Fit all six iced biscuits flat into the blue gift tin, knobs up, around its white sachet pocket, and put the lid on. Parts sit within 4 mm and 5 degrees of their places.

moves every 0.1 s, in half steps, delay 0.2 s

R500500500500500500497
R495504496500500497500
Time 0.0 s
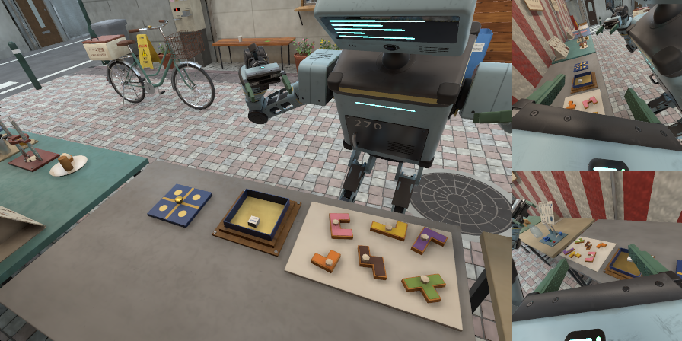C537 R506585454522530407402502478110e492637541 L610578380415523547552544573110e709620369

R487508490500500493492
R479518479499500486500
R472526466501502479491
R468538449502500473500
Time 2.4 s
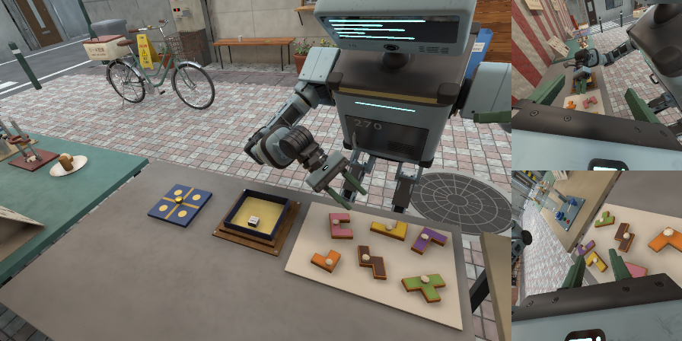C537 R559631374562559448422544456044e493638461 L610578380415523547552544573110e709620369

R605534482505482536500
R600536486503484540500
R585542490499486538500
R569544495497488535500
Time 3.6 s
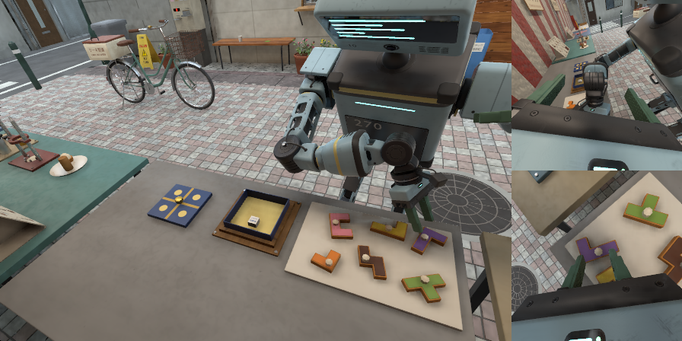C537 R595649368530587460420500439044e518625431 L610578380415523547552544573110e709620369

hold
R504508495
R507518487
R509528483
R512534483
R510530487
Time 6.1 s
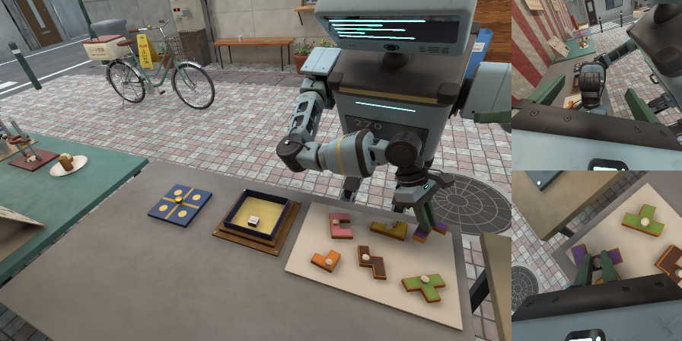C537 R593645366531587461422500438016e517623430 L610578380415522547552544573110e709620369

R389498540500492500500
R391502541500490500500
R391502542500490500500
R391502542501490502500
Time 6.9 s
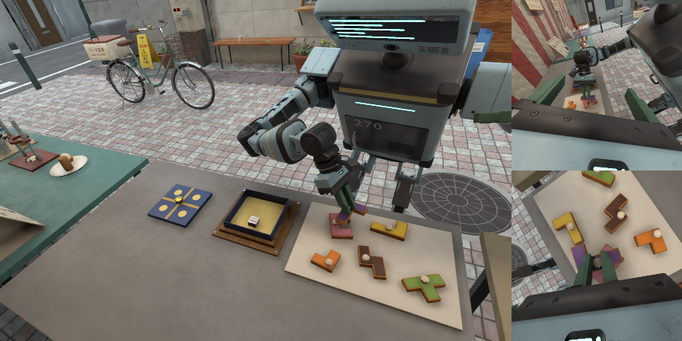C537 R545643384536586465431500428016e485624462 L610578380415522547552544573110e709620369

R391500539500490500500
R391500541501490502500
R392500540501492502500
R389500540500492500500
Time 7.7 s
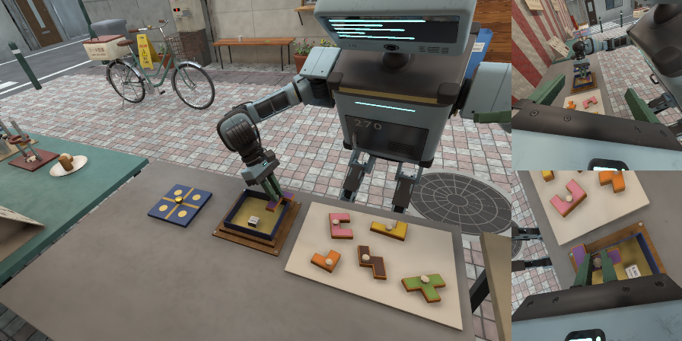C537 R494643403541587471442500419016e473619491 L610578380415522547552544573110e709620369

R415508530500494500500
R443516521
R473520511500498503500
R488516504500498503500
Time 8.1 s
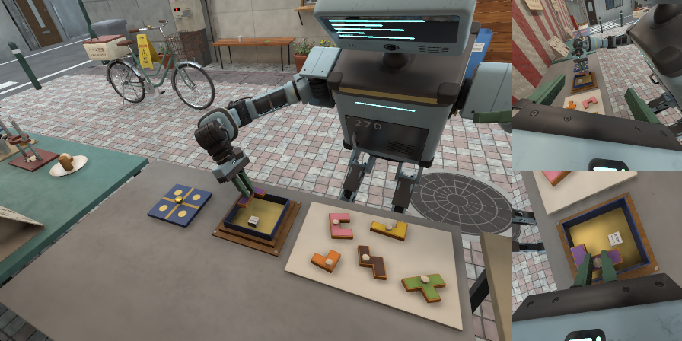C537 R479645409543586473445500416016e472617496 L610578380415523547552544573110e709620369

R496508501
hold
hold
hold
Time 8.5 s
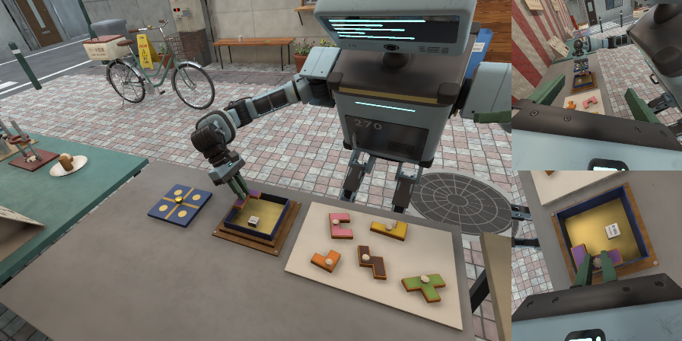C537 R478648409542587473446500416016e472618497 L610578380415523547552544573110e709620369

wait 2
R501500502
R502504506
R502506506
R502508506
R501508504
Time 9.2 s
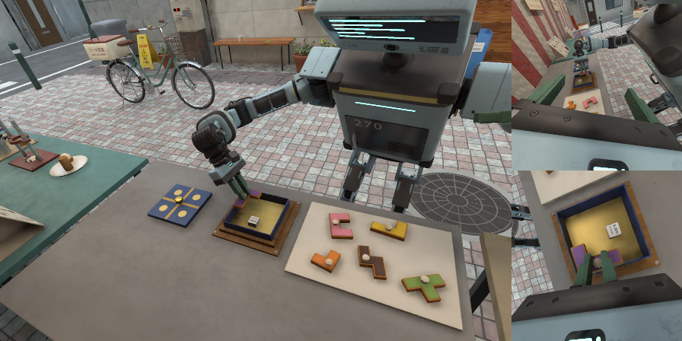C537 R478648410542587473446500416016e472618498 L610578380415523547552544573110e709620369

R501510504
R498510504
R498510504
R500510503
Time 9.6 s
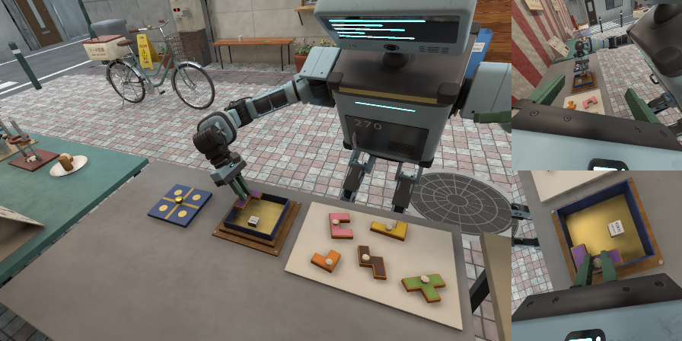C537 R478651411542587473446500416016e472619499 L610578380415523547552544573110e709620369

R500510503
R500510503
R500510500
R500510500
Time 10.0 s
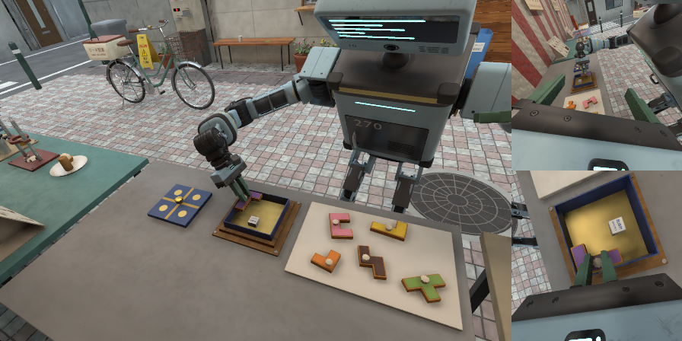C537 R478653412542587473446500416016e473619500 L610578380415523547552544573110e709620369

R500510500
R500510500
R498510501
R500510503
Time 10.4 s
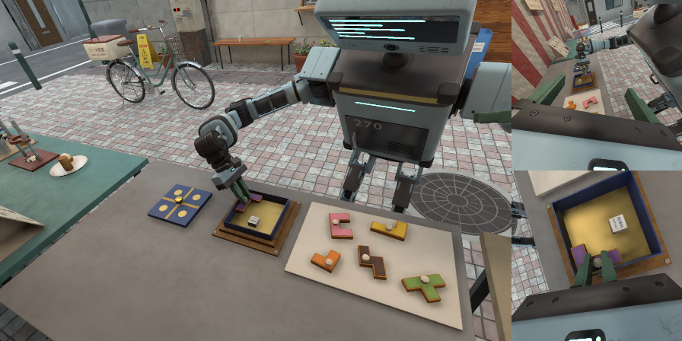C537 R478655412542587473446500416016e473620500 L610578380415523547552544573110e709620369

R500510503
R498510501
R498510501
R500510500
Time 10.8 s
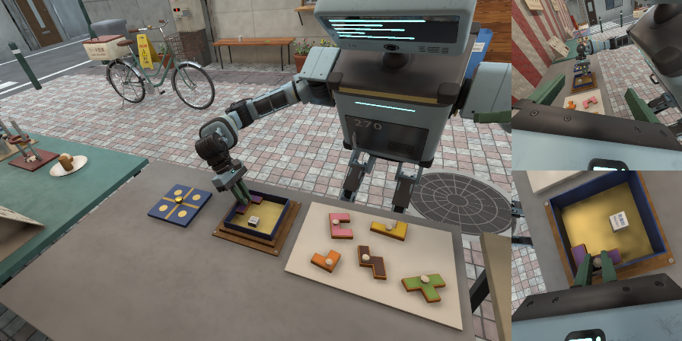C537 R478657412542587473446500416016e473621501 L610578380415523547552544573110e709620369

R500500500
hold
hold
hold
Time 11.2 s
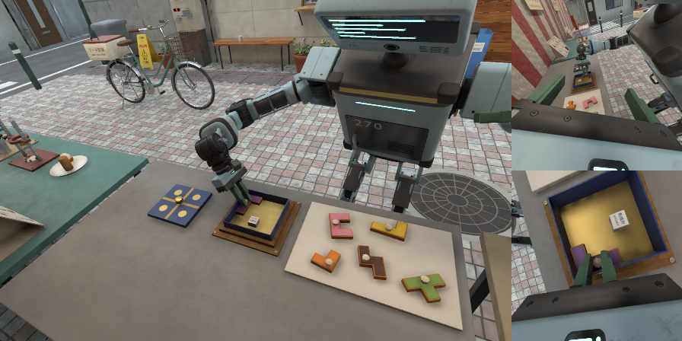C537 R478657412542587473446500416016e473621501 L610578380415523547552544573110e709620369

hold
hold
R500500500500500500510
R500500500500500500508
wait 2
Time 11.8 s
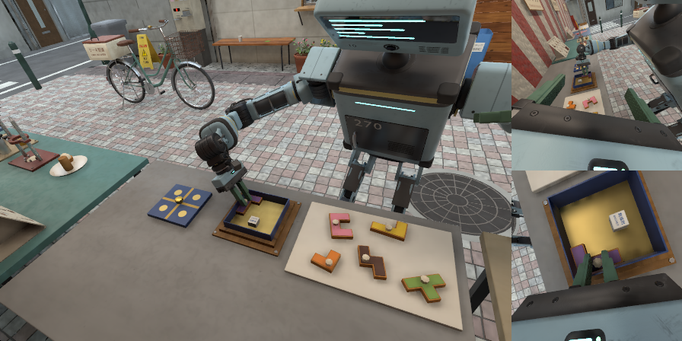C537 R478657412542587473446500416025e473621501 L610578380415523547552544573110e709620369

R500498500
R503490500
R504480499
R503466498
R509456495
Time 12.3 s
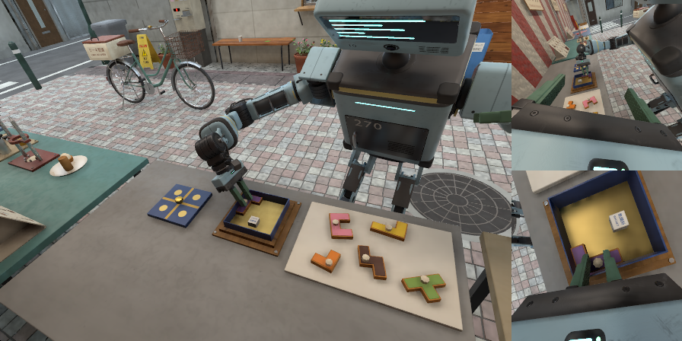C537 R478655412542587473446500416024e473620501 L610578380415523547552544573110e709620369

R524446489499500498500
R545452480
R574472468499498496500
R599494459498498494519
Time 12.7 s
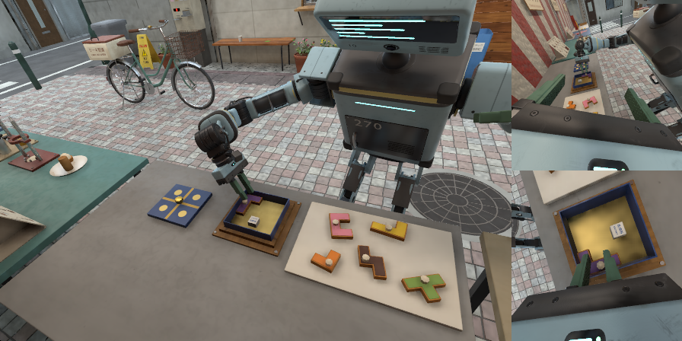C537 R482646410542586472446499416024e472618498 L610578380415523547552544573110e709620369

R607502455495498494500
R610502456495498494500
R610502456498496494500
R607502455498496494500
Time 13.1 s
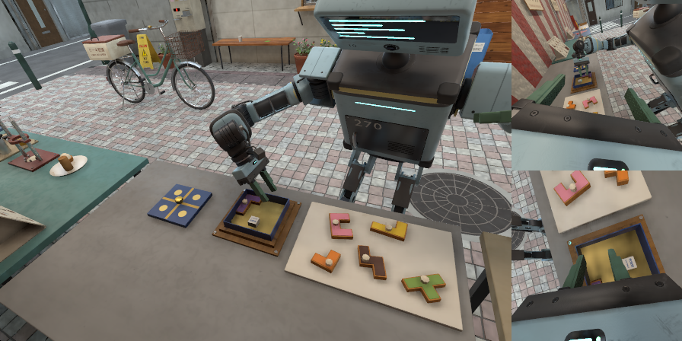C537 R503644401546584471447500415043e474622489 L610578380415523547552544573110e709620369

R609502454496498495500
R604506455496498495500
R593518461496498495500
R574528468
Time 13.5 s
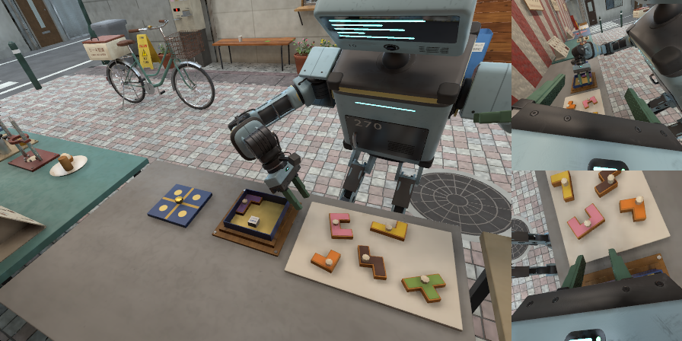C537 R527645391549582471449500414043e480627474 L610578380415523547552544573110e709620369

R547532479498500497500
R521528489
hold
hold
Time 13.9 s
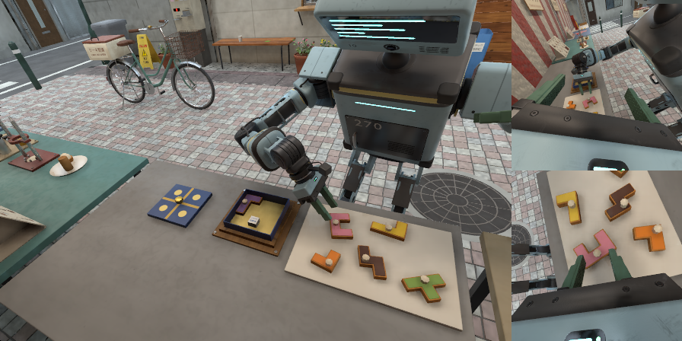C537 R541651385552580470450500414043e484631469 L610578380415523547552544573110e709620369

R500500500
hold
hold
R508510497
R514522495
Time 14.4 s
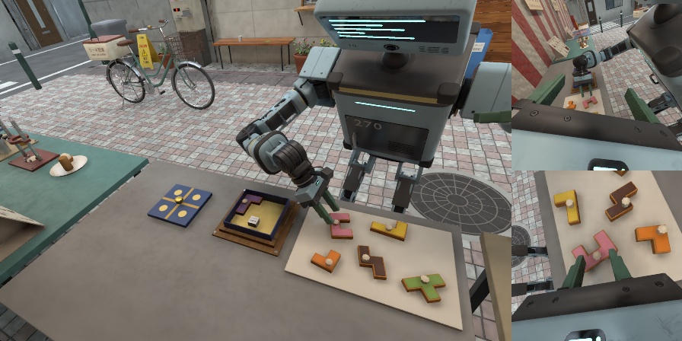C537 R541652385552580469450500414043e485632469 L610578380415523547552544573110e709620369

R514526495
R509522495500500500488
R504514499
R502506499
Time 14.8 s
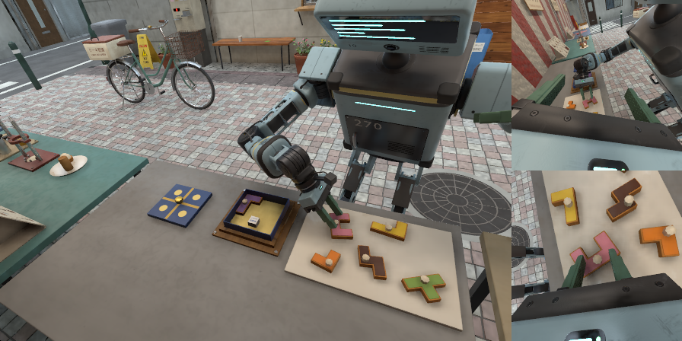C537 R544657384552580470450500414034e486634468 L610578380415523547552544573110e709620369

R502502499
hold
R500500500
R498500501500500500482
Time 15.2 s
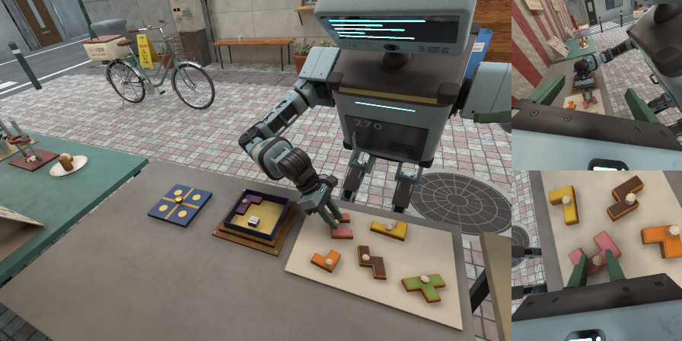C537 R544657383552580470450500414031e487634468 L610578380415523547552544573110e709620369

hold
R500500500
hold
hold
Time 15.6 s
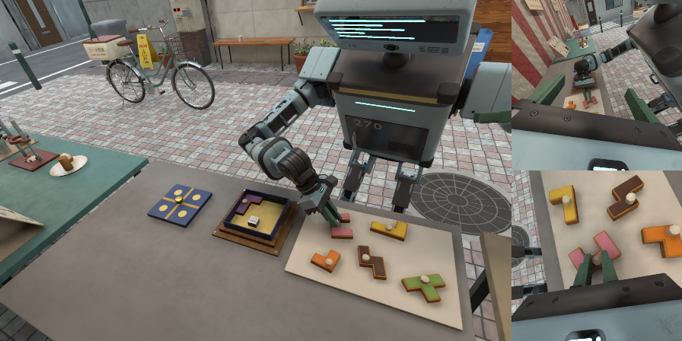C537 R544657384552580470450500414016e486634468 L610578380415523547552544573110e709620369

R500500500500500500496
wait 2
R500482500
R500462500
R496444501500504500500
R487438503500512500500
R465452507500532500500
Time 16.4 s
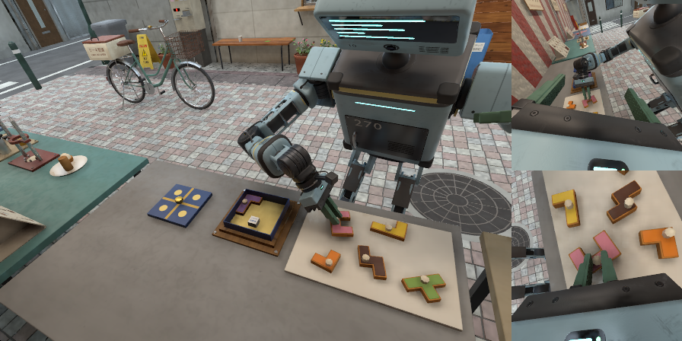C537 R544652384552580470449500414016e485631467 L610578380415523547552544573110e709620369

R447474510502550499500
R437488510502558499500
R436496512500558500500
R437500513500558500500
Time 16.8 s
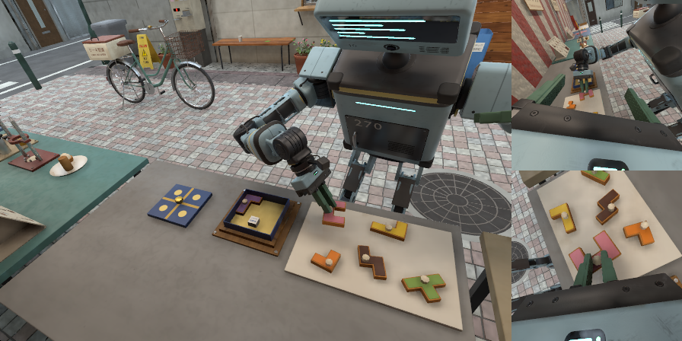C537 R534643385538580454423500436016e481628474 L610578380415523547552544573110e709620369

R435500514500558500500
R435502514500558500500e487490535
R435502514500558500500e490492530
R434500516500558500500
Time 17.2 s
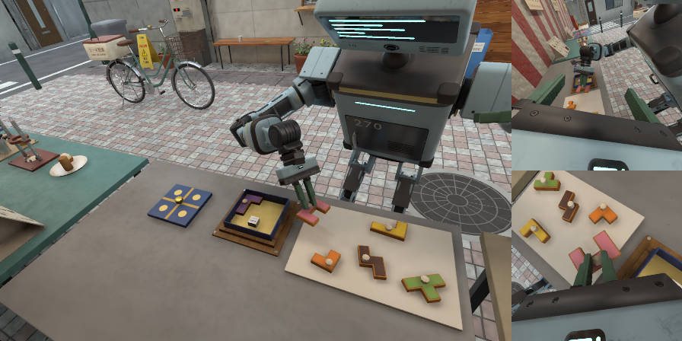C537 R521643388518580443405500469016e477627483 L610578380415522547552544573110e709620369

R435500517500558500500
R436500519500558500500
R435500520502560499500
R435500520502558499500
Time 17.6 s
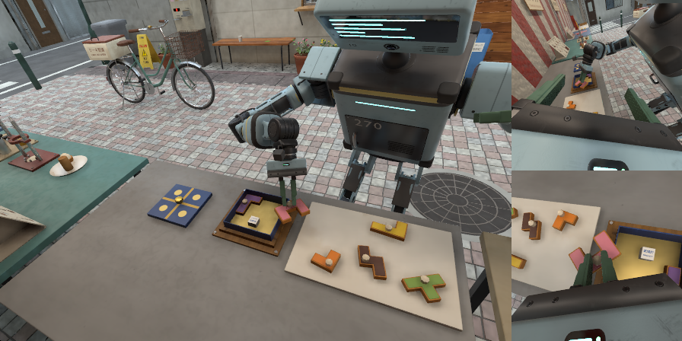C537 R505643392489580441402500519016e477627487 L610578380415523547552544573110e709620369

R436502522500558500500
R439506522500556500500
R445508520500552500500
R460514513500538500500
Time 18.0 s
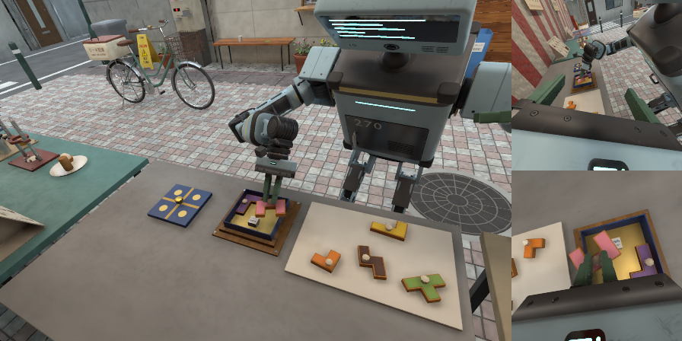C537 R493643397468580450416500554016e477628487 L610578380415523547552544573110e709620369

R478520507501520502500
R490516503501510502500
R497508502
hold
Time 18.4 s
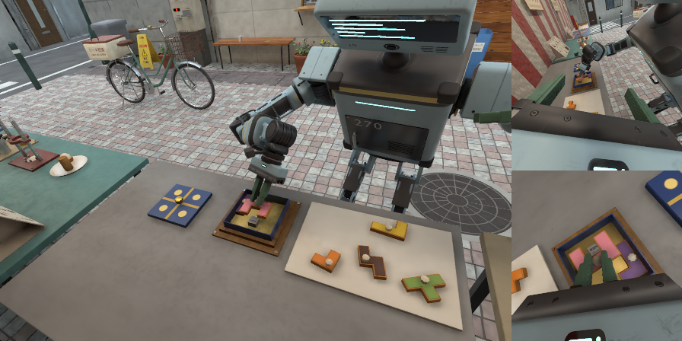C537 R485647399456580459432500573016e478629487 L610578380415523547552544573110e709620369

R500500500500500500500
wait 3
R500502500
R500506500
R500510500
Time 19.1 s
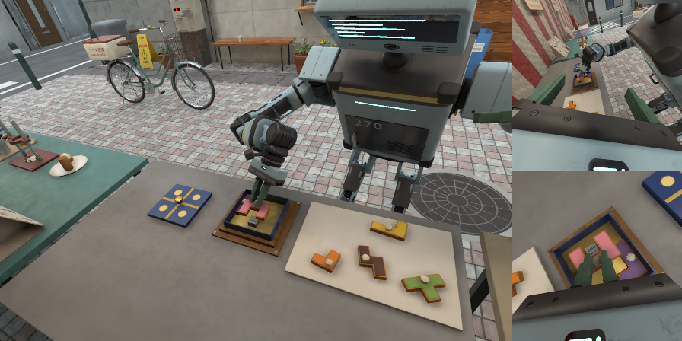C537 R485647399456580460433500574016e478629487 L610578380415523547552544573110e709620369

R500512500500502500500
R500512500
R499510498
R499510498
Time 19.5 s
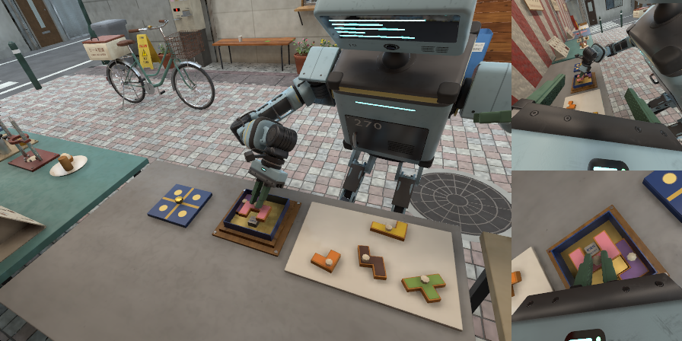C537 R485650399455580460433500574016e478631487 L610578380415523547552544573110e709620369

R500510500
R500510500
R500510500
R498512501
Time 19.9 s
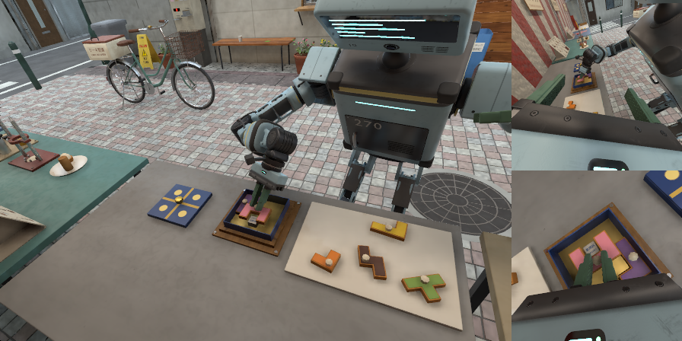C537 R485652399455580460433500574016e479631488 L610578380415523547552544573110e709620369

R498512501
R500510500
R500508500
R500510497
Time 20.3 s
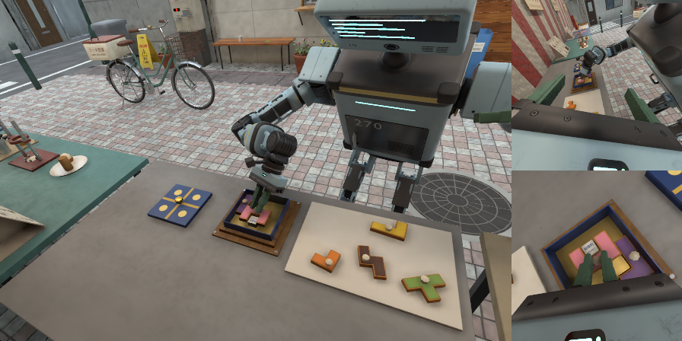C537 R484654399455580460433500574016e479632488 L610578380415523547552544573110e709620369

R499510498
R500510500
R500510500
R500512500
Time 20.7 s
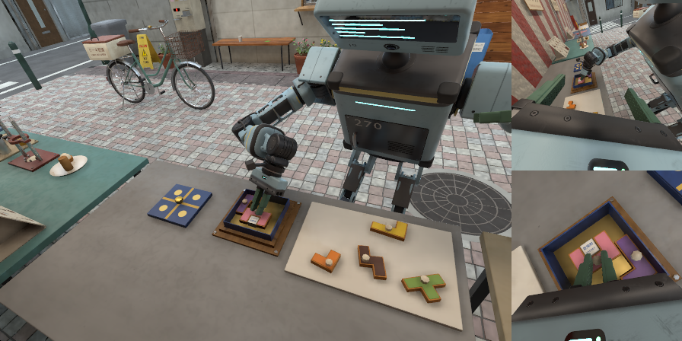C537 R484657399455580460433500574016e479633489 L610578380415523547552544573110e709620369

R500500500
hold
hold
hold
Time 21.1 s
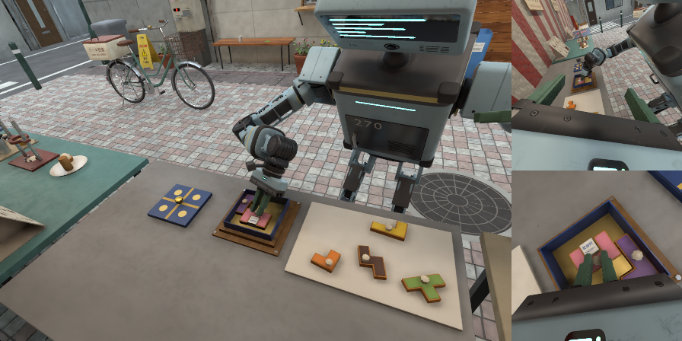C537 R484657399455580460433500574016e479633489 L610578380415523547552544573110e709620369

hold
hold
R500500500500500500510
R500500500500500500508
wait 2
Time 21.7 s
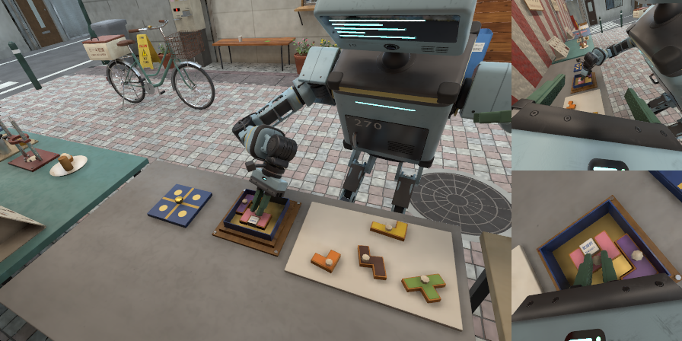C537 R484657399455580460433500574026e479633489 L610578380415523547552544573110e709620369

hold
R500494500
R500486500
R500472500
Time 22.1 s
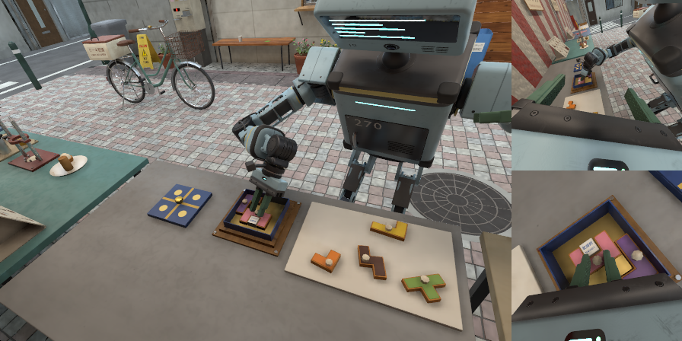C537 R484657399455580460433500574024e479633489 L610578380415523547552544573110e709620369

R503458500
R516450498500498500500e490468480
R537446492500496500500e484452469
R569462485502494499500e488444451
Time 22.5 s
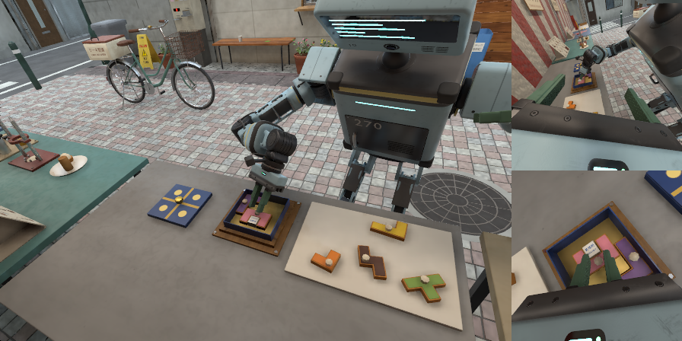C537 R485650399455580460433500574024e478629486 L610578380415523547552544573110e709620369

R603486479502490499519e497444434
R617500478502490499500e505446425
R620504476500490497500e515440415
R623504476502490499500e525428405
